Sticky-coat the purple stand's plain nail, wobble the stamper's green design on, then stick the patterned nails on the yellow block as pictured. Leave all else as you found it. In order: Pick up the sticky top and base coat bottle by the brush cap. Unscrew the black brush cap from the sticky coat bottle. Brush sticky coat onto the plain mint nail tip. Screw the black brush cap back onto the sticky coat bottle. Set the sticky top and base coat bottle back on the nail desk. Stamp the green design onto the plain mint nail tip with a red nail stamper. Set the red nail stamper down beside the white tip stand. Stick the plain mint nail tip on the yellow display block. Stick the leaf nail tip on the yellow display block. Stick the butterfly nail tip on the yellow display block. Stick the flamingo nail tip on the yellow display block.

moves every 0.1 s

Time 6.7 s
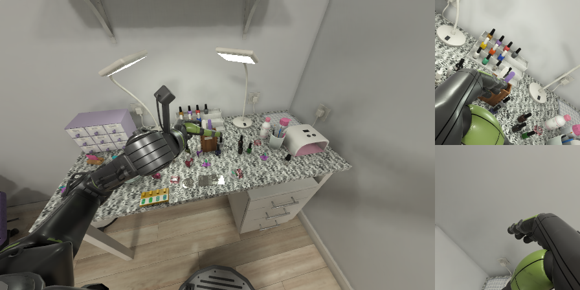C542 R581488298491529595599490512096t515488623i521606624m504606625r487607622l472604602e610504199 L492567342576538553563480425096t515512623i521394624m504394625r487393622l472396602e413591303 E507542

B534441495
B534440495
B534440495
B533442496
B532444496
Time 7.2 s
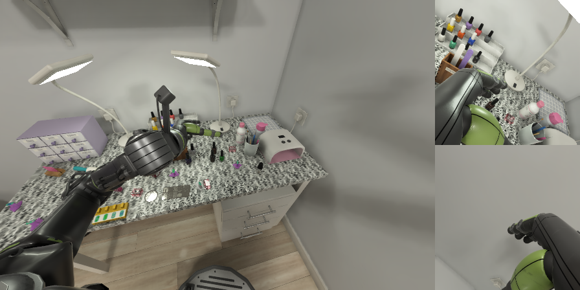C542 R581488298491529595599490512096t515488623i521606624m504606625r487607622l472604602e609504199 L492567342576539553563480425096t515512623i521394624m504394625r487393622l472396602e412591303 E507542

B531447496
B529450496
B526455496
B522461497
B519468498
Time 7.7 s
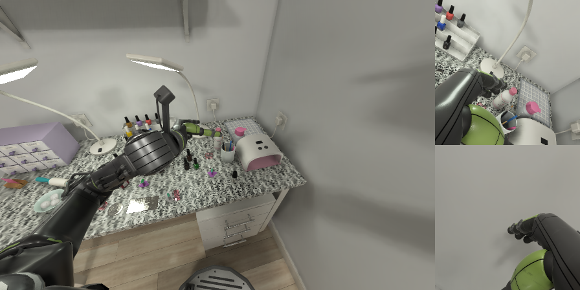C542 R581489298491529595599490512096t515488623i521606624m504606625r487607622l472604602e608504199 L492567342575539553563480425096t515512623i521394624m504394625r487393622l472396602e411591302 E507542

B515474498
B511481498
B506489499
B502496500
hold
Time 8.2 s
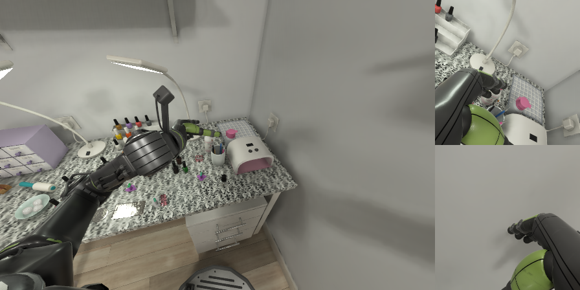C542 R580488298491529595599490512096t515488623i521606624m504606625r487607622l472604602e608504199 L491567342575539553563480425096t515512623i521394624m504394625r487393622l472396602e411591302 E507542

hold
hold
hold
hold
hold
